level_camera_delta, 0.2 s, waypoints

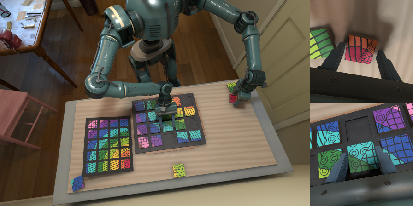R 35 775 217, 8 73 -68, -99 0 -13, 53. L 428 785 374, 2 100 0, -18 0 -98, 63. Base. Camera 820, -4 91 41, 100 4 0

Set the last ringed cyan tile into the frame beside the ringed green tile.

R500504500500500500495 L500502500500500500500 B500500500
